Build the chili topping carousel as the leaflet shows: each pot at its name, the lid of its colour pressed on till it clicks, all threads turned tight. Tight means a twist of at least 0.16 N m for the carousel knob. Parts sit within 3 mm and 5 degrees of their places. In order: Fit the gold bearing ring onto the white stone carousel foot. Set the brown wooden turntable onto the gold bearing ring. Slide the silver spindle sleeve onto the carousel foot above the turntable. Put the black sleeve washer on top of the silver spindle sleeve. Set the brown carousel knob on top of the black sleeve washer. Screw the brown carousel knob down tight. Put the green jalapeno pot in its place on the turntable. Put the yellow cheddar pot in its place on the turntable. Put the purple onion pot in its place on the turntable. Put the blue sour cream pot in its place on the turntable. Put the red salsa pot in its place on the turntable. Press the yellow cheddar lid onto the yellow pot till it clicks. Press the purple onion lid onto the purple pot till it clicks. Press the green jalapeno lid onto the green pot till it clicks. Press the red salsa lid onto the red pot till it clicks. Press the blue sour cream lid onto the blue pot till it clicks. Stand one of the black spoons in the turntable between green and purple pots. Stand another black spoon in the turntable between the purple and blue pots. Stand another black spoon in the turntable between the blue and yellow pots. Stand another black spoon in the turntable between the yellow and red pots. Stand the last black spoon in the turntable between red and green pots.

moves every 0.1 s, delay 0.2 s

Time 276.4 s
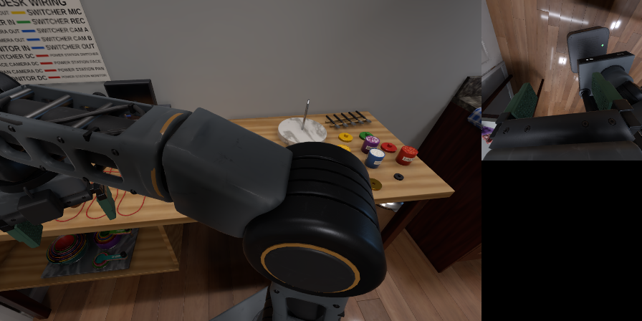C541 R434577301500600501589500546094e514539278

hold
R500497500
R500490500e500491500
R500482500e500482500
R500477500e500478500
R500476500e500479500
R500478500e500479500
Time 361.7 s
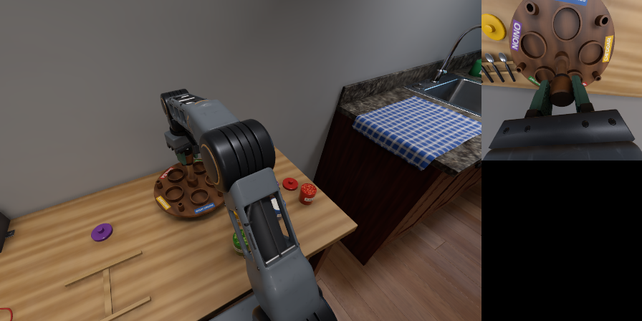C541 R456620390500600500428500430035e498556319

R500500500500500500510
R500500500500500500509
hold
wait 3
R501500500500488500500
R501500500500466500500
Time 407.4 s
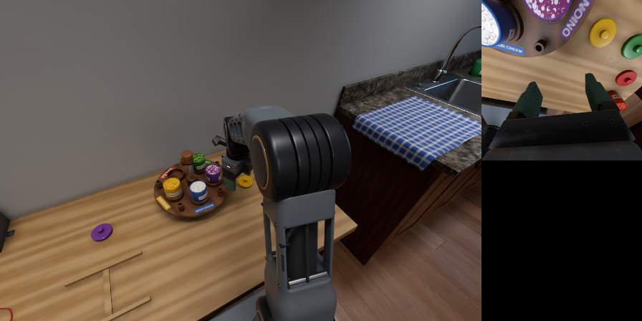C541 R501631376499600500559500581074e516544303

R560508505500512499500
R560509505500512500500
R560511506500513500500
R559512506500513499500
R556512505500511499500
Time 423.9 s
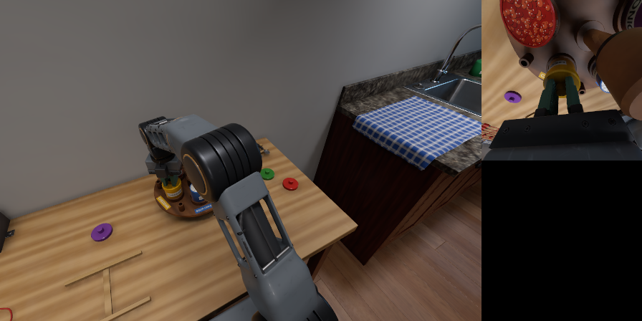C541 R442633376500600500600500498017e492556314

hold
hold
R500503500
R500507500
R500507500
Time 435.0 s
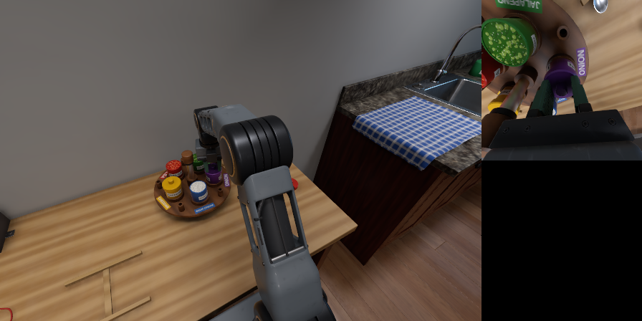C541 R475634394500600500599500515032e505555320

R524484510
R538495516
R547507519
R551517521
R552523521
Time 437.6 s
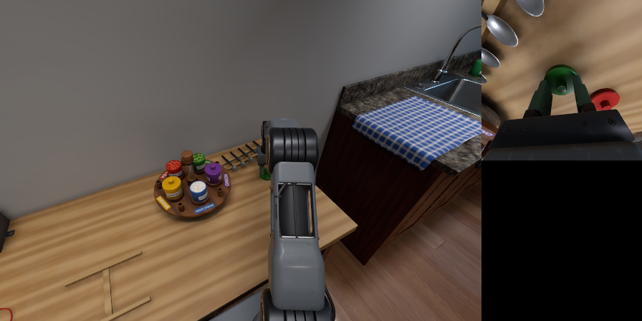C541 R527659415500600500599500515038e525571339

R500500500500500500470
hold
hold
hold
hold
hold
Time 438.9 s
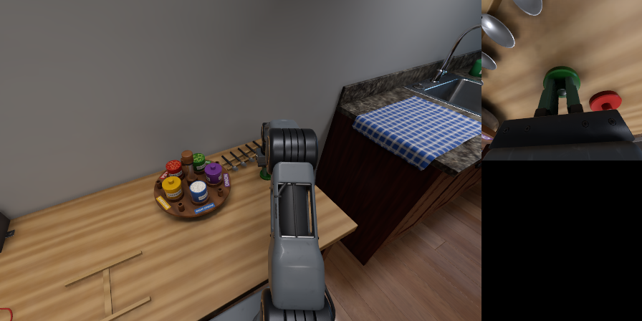C541 R527660415500600500599500515016e525572340

R472468503500485500500
R460467504500479500500
R452466504501474500500
R449465504501472501500
R449466503500473501500
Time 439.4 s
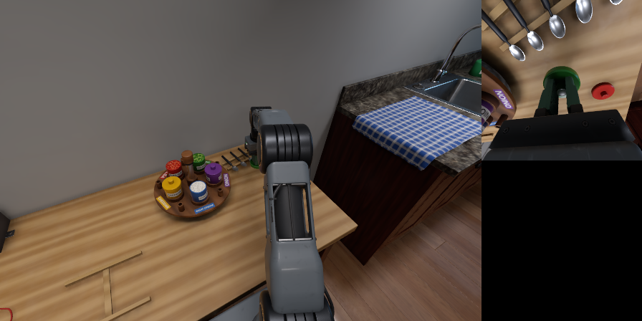C541 R513643416500600500592500539016e520567336

R449467502500473500500
R448469501500473500500
R446473497500472500500
R444479492500472501500
R446486487500474500500
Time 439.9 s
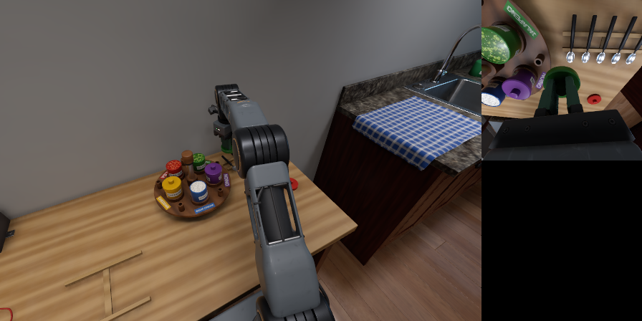C541 R485625417500600501560500580016e509568335

R451493485500477500500
R462497488499483500500
R474499492499489500500
R487500496500494500500
hold
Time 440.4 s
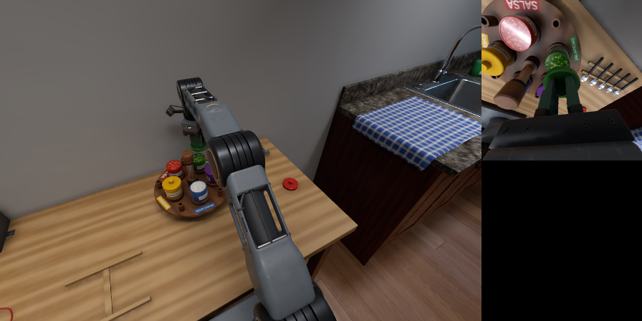C541 R460619410500600500523500597016e497571334

hold
hold
hold
hold
R501510500
R502520499
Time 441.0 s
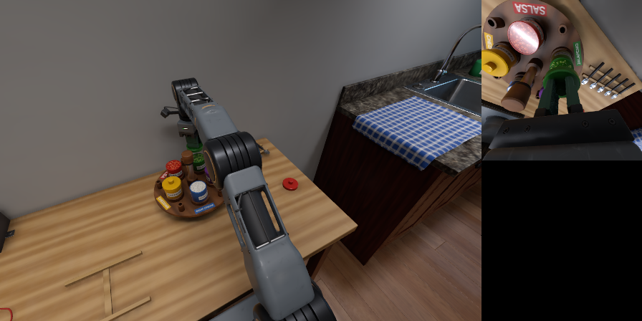C541 R458619410500600500520500598016e495572334

R502522499
R501518500
R500516500
R500515500
R500513500
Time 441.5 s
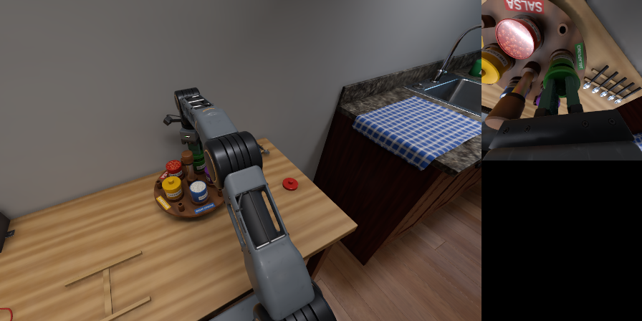C541 R459628410500600500520500598016e495572334

R500513499
R500513500
R500515499
R500515499
hold
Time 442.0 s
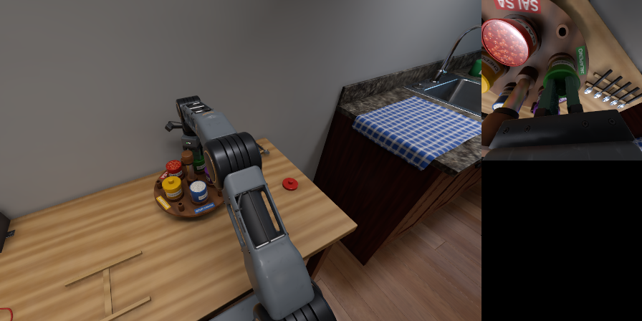C541 R459633410500600501520499598016e495573334

hold
R500507499
R500501499
R500494499
R500490499
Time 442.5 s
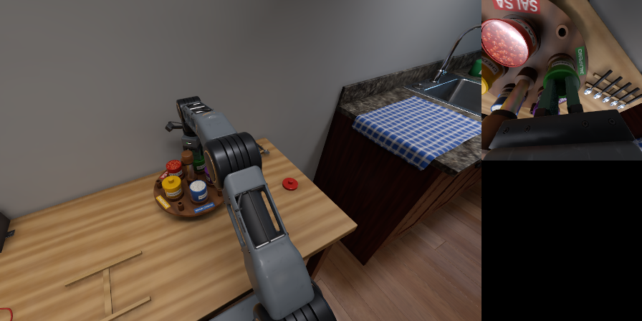C541 R459634410500600501520499598017e495573334

R500491500
hold
hold
hold
R500503499
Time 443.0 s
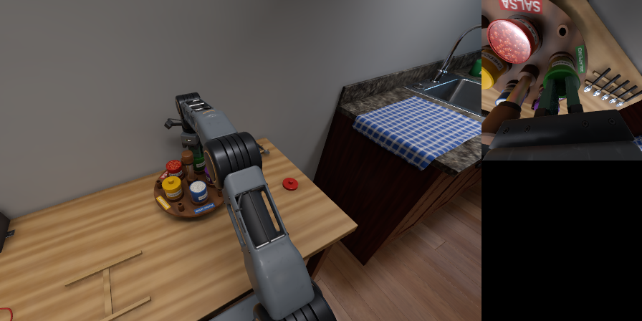C541 R459631410500600500520500598017e495572334

R500507499
R500507500
R500505500499500500516
hold
R500502500500500500500
hold
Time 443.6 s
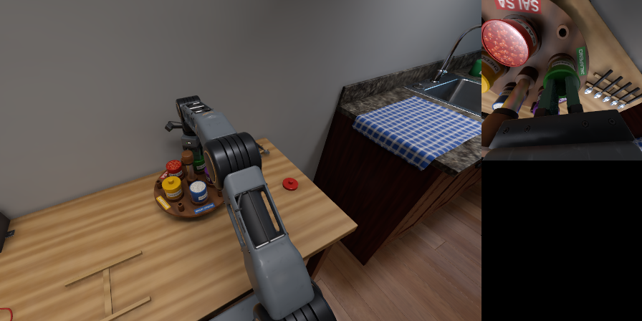C541 R459633410500600500520500598017e495573334

hold
R500501500
hold
hold
R500490500
R503481500
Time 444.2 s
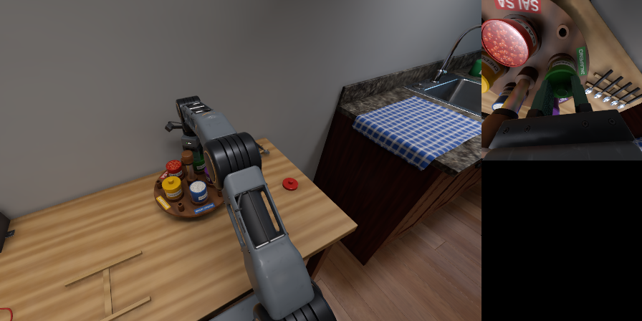C541 R459634410500600500520500598033e495573334

R515480501500504500500
R530487501500508500506
R546497502500512501500
R557503501500515501500
R563507499500517500500
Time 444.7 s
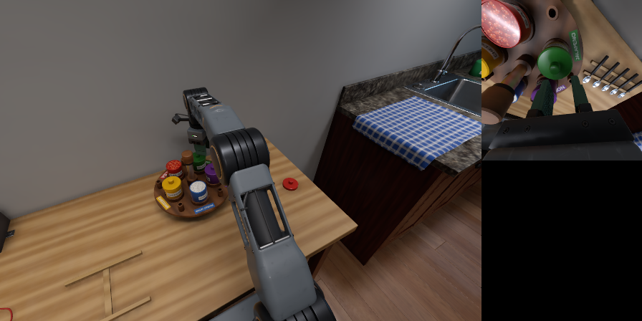C541 R468626410500600500527500596033e499569333

R563510497500517499500
R561513494500517499500
R561515492500517500500
R561516491500517500500
R560518491500517499500
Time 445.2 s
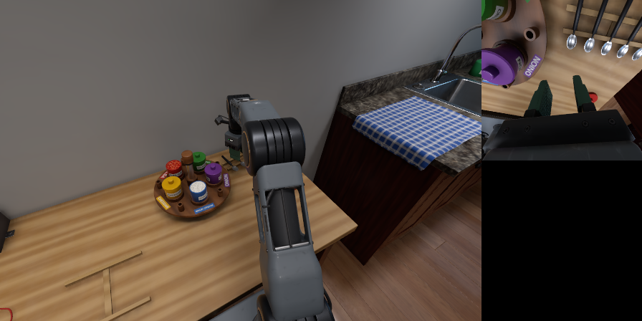C541 R501632408499600501556500583039e513560329

R559519490499517499500
R558519490499517500500
R557518490500516500500
R552516491500515499500
R539513493500511499500
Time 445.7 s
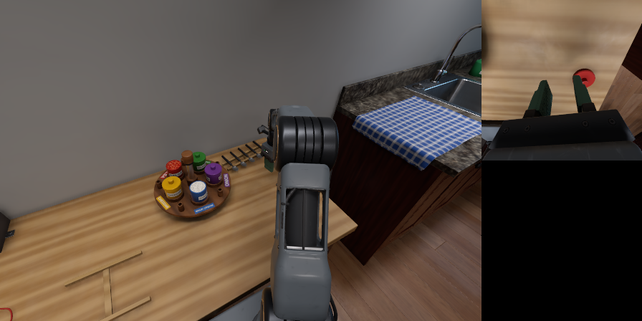C541 R533642403499600500579501561039e526558327

R527509496500508499500
R513505498
hold
R500500500
hold
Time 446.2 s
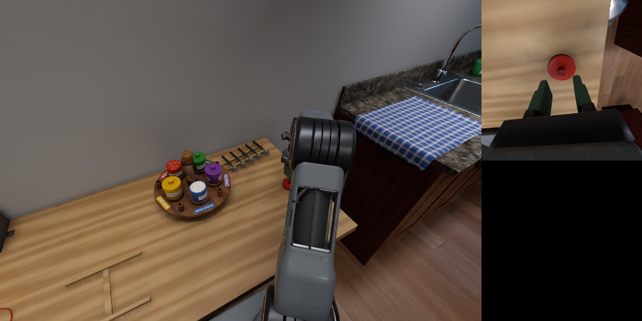C541 R549647401500600500588500548039e534559327

R500501500
R500508501
R499516501
R499521500
R500522500
R500520500
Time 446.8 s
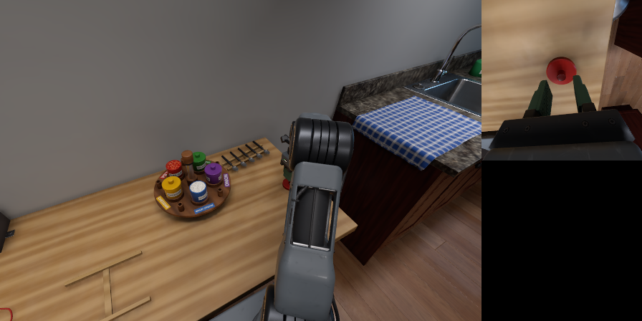C541 R549652401500600500588500548039e534560329

R500516500
R500509500
hold
hold
R500500500500500500470
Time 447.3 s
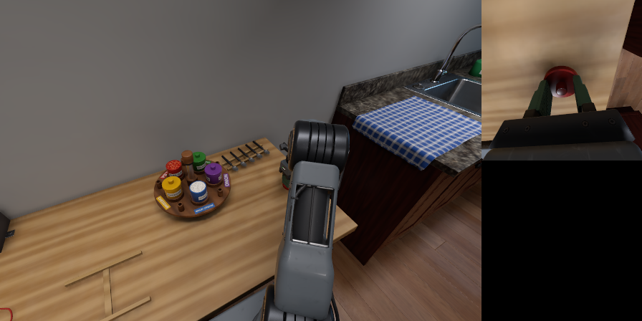C541 R549660401500600500588500548039e535564332

hold
hold
hold
hold
hold
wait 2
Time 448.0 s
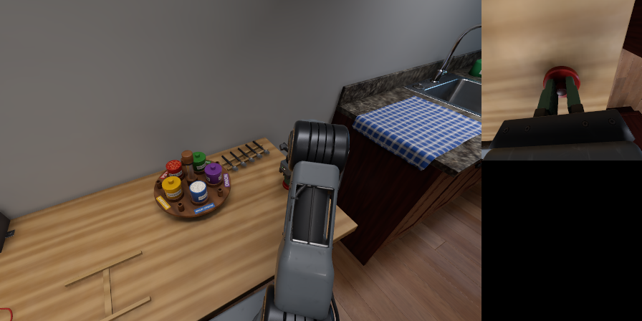C541 R549660401500600500588500548017e535564332

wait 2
R500489500
R497478500
R484471503
R468471507
R454471511500500501500
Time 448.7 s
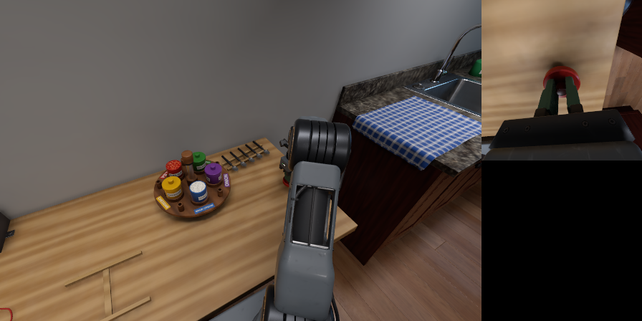C541 R547654401500600500588500548017e534562330

R447472512
R444472512501501501500
R444472511
R444471511
R445472512
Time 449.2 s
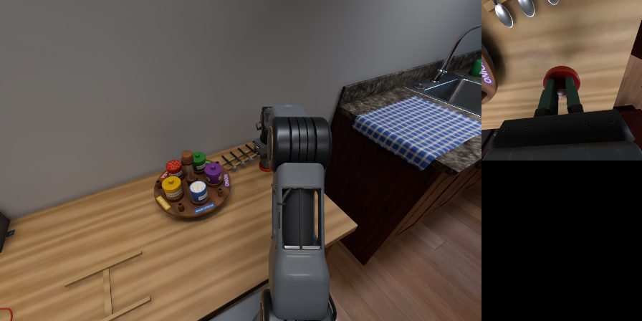C541 R521638407499600501588500547017e524558328

R444473512501500501500
R443474511
R442476509
R440479507
R439484504
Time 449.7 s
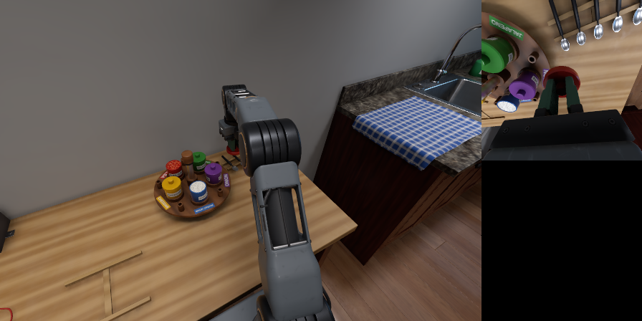C541 R491623412499600502588500547017e512561330

R438489500
R438496493
R439501486
R445505478499499500500
R453507472
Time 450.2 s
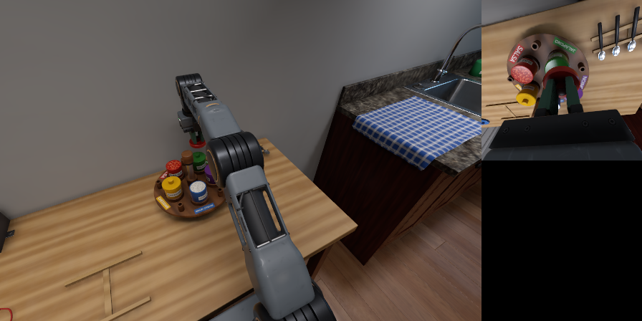C541 R457617411499600502588500547017e496573335

R467506474499499499500
R480503479499500499500
R492502489
hold
R500500500
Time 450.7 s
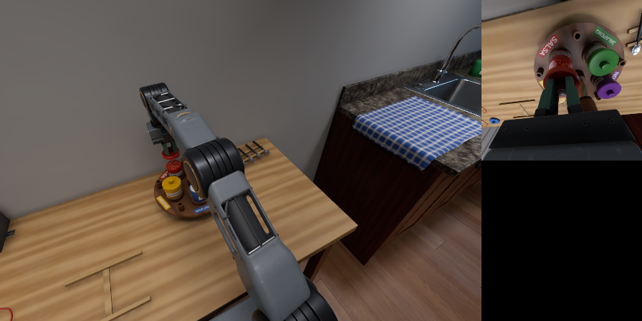C541 R438620399500600501588499548017e486574330

R500500500
R500502500
R501509500
R501518500
R501521500
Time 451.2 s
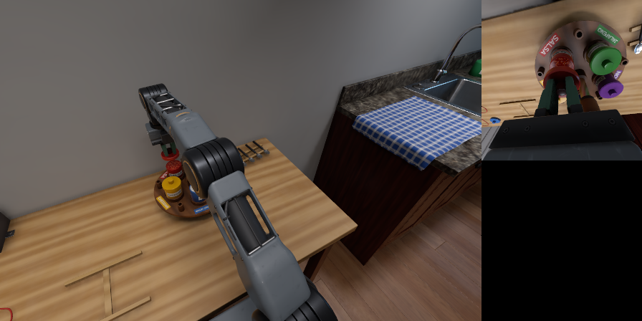C541 R438620399500600501588500548017e486573329

R500519499
R500516499
R500513500
R501513500
R501513500
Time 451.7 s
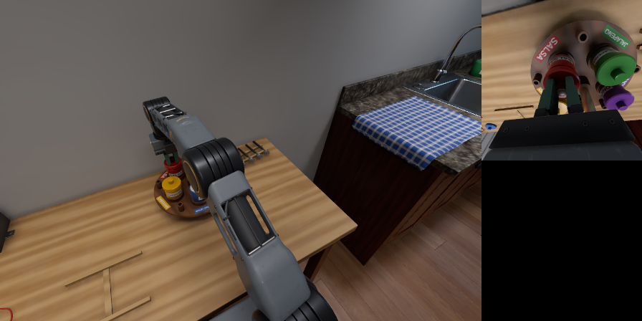C541 R438630399500600500588500548017e486573329

R501514499
R500515500
hold
R501514499
hold
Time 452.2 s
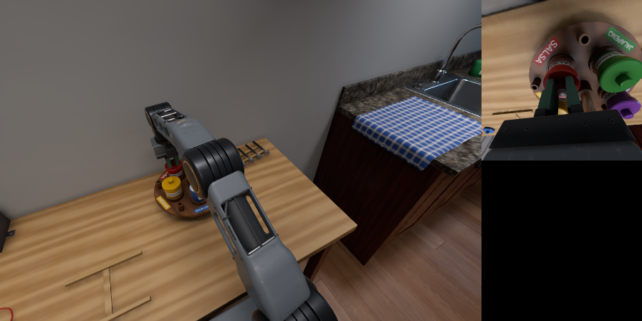C541 R438634400499600502588500548017e486574330

hold
R501507499
R501501499
R501495499
R501490499499500500500
R501490500
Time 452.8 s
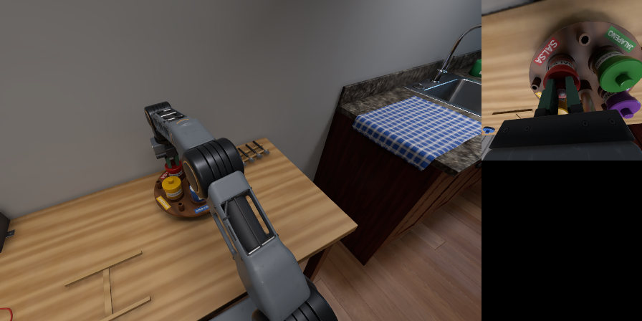C541 R438633399500600501588500548017e486574330

hold
hold
hold
R500504500
R500508500
R500508500
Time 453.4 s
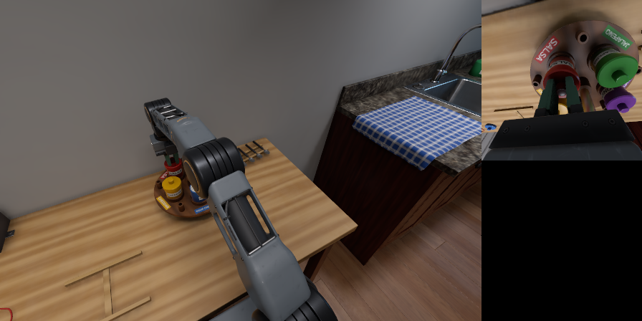C541 R439631399500600500588500548017e486573329

R500504499500500500516
hold
R500501500
hold
hold
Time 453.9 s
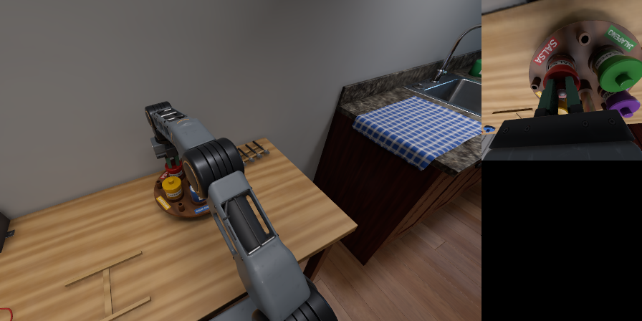C541 R438633399500600500588500548017e486574330

hold
hold
hold
R500491500
R499481498
R490479489499499500500
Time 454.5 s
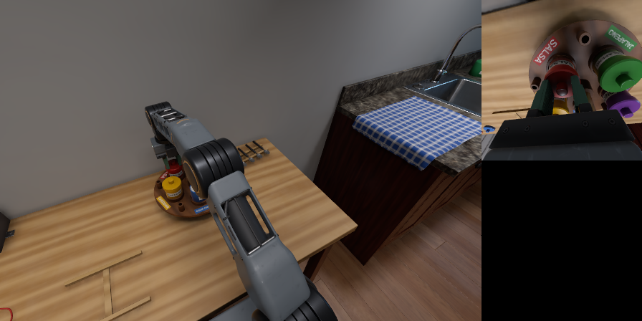C541 R439633399500600500588500548033e486574330

R479486477498498499500
R469493464
R465497455498499499506
R465501450498499499500
R466505449499499499500
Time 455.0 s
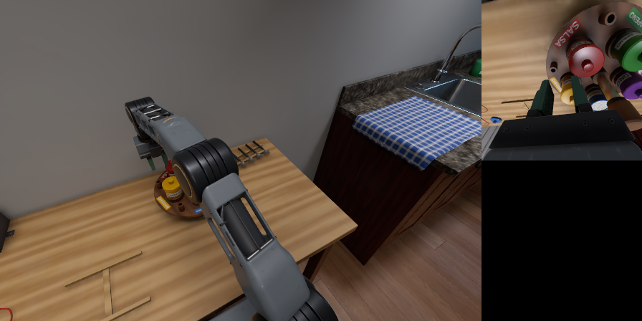C541 R429626387501600498587500549033e483571325

R469507447
R472508445
R475509444
R477510443
R478511443500501501500
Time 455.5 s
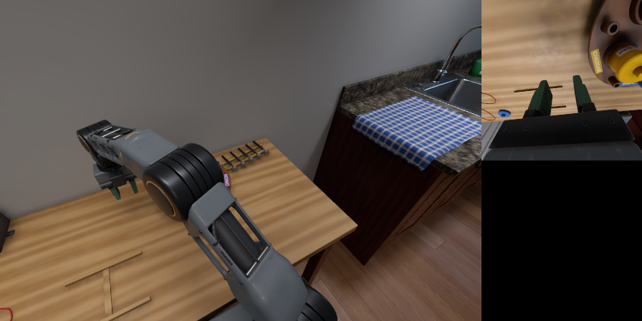C541 R412629358502600497586500550039e477564312

R477511443501501501500
R476510444
R475509444
R475510444500501500500
R474510444
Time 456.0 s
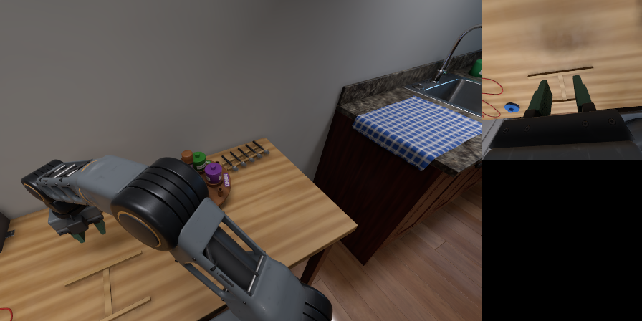C541 R399635328501600499587500550039e473560298

R473509445
R473509445
R473509445500500501500
R474510445
R475510444
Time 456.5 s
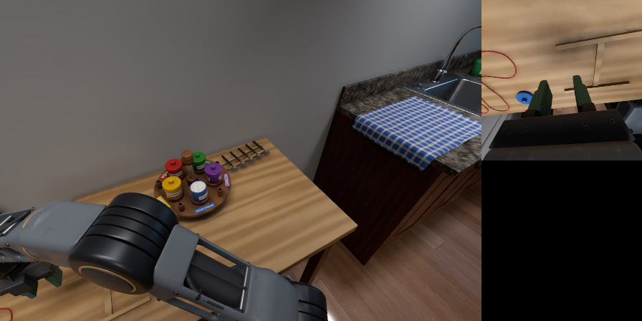C541 R385640297501600499587499549039e465565286

R475510444
R476510447500500501500
R478510453
R483508464500501500500
R489505476
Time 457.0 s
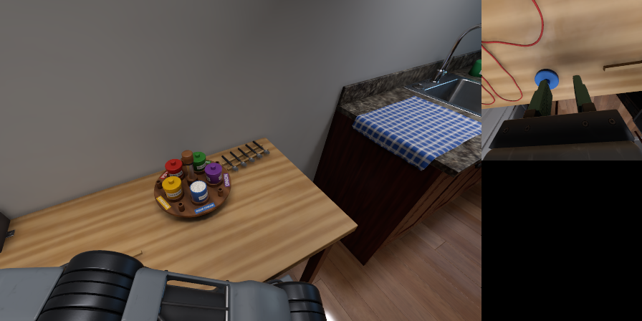C541 R371645268500600500587500549039e455578274

R494502488500500501500
R498501496
R500500500
hold
hold
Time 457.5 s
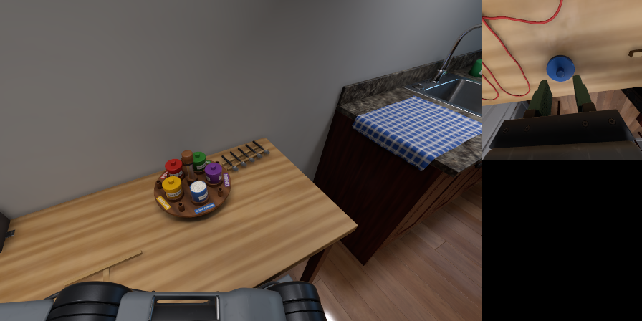C541 R367647259500600500588500548039e450588268

hold
hold
R499499501
hold
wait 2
R500508499
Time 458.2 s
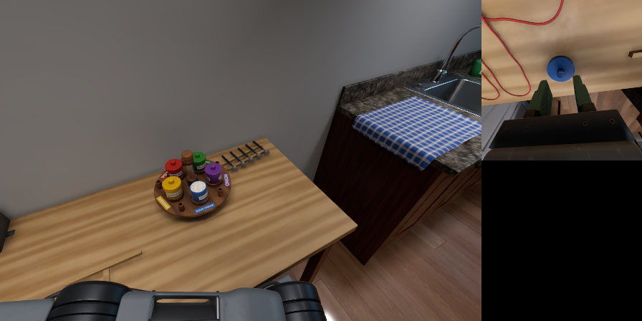C541 R367647259500600500588500548039e450588268

R500516499
R499522499
R499522499
R499520499
R501516500
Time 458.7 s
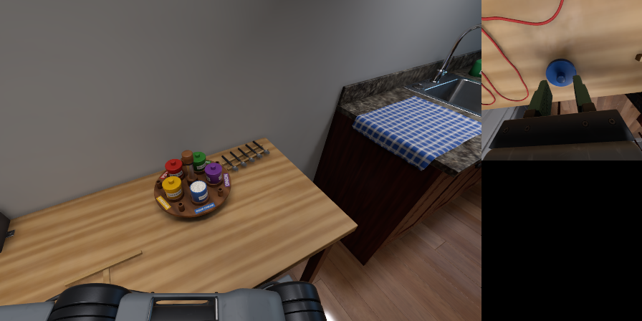C541 R367653259500600500588500548039e450590268

R500509500
hold
hold
R501500500500500500470
hold
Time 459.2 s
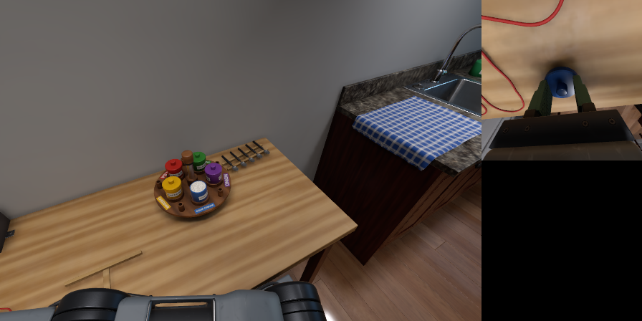C541 R366660258500600500588500548039e449593268

hold
hold
hold
hold
hold
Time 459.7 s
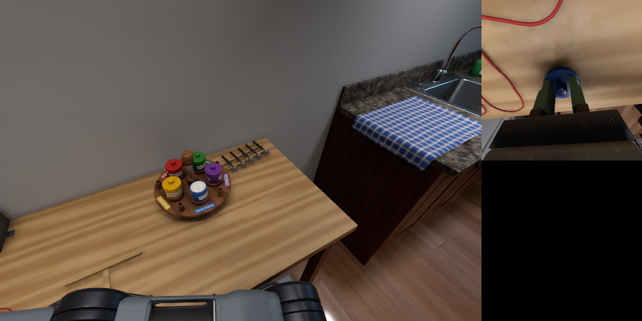C541 R366660258500600500588500548023e449593268

hold
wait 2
R500489501
R502478503
R512474514500503500500
R523478526500505499500
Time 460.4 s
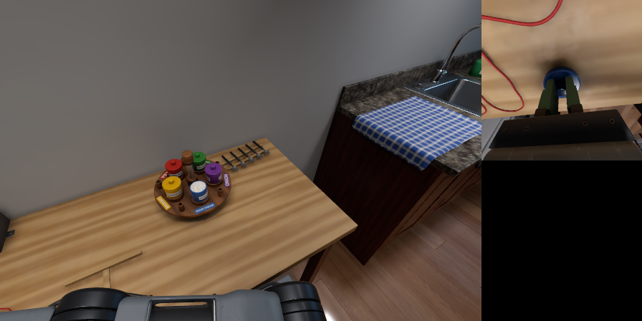C541 R366658258500600500588500548016e449592268

R533481538500507499500
R539483545500508500500
R542484548500508500500
R543485548500508499500
R542486548501509499500
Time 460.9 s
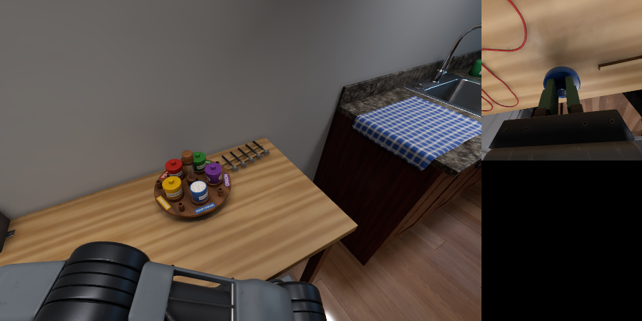C541 R380647274499600500592501539016e460570275

R542485548501509499500
R542484548500508499500
R542483548500508500500
R541483548500509500500
R541484548500509499500
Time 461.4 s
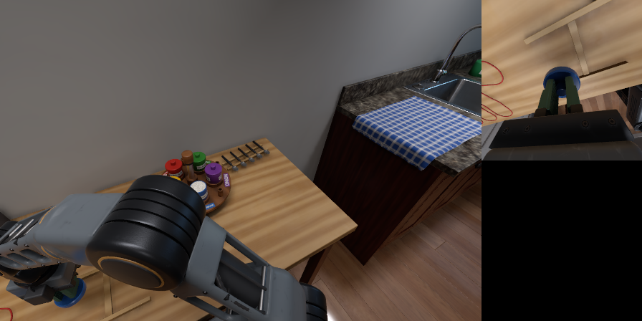C541 R402639300500600500597500525016e477554285

R541485548501508499500
R542484549501508499500
R542484549500508499500
R541485549500509499500
R541486549501509500500
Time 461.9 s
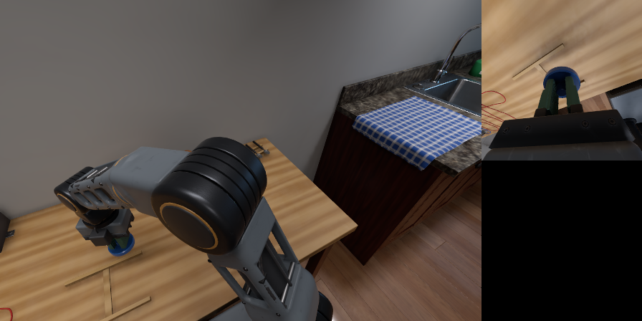C541 R425631325500600500600500509016e493546291

R541486550501508500500
R541487551500508499500
R540488551500508499500
R539489549501508499500
R536491546501507500500
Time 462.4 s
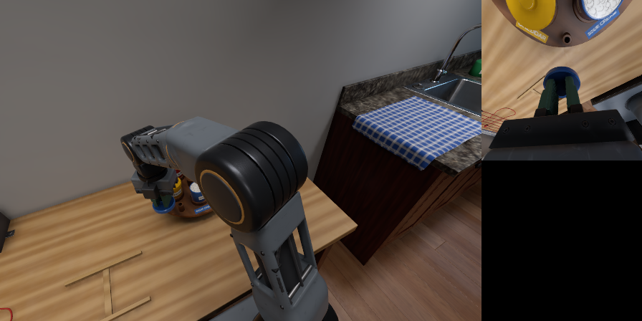C541 R447623351500600500600500493016e503544296

R527494537500506500500
R518497526500504499500
R509499513501502499500
hold
hold
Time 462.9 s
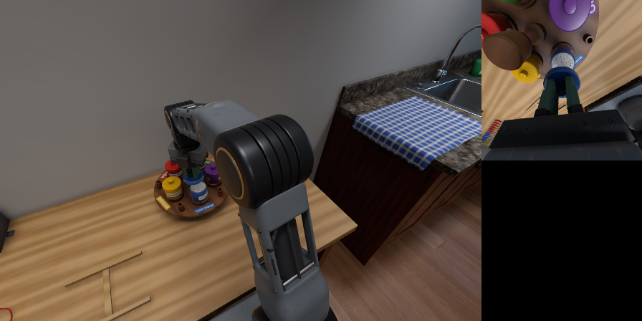C541 R464619372500600499598500481016e506546303

hold
R500510500
R500519500
R500522500
R500520499
